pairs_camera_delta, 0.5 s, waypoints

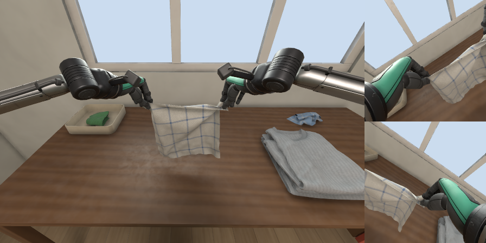R 141 -58 498, -16 62 77, -5 -78 62, 0, tips 15 41 125, 21 51 126, 3 47 126, -13 47 122, -28 49 109. L -113 -58 498, 28 57 77, -20 82 -54, 0, tips 14 -41 125, 22 -51 126, 4 -52 126, -13 -47 122, -28 -49 109. Base. Head 0 32. Camera 1368, 0 -81 -59

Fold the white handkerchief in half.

R: position x=+0 y=+13 z=-15 rotation rx=-1.0 ry=+13.7 rz=+13.5 thumb thumb_x=+2 thumb_y=+17 thumb_z=-6 index index_x=-1 index_y=-10 index_z=-4 middle middle_x=+1 middle_y=-5 middle_z=-3 ring ring_x=+0 ring_y=+1 ring_z=+0 little little_x=+0 little_y=+1 little_z=+0 | L: position x=+0 y=+14 z=-16 rotation rx=-0.4 ry=+1.5 rz=+2.6 thumb thumb_x=+3 thumb_y=-18 thumb_z=-6 index index_x=-2 index_y=+11 index_z=-4 middle middle_x=+1 middle_y=+5 middle_z=-2 ring ring_x=+0 ring_y=+1 ring_z=+0 little little_x=+0 little_y=-1 little_z=+0 | base forward=+0 left=+0 turn_left=+0.0
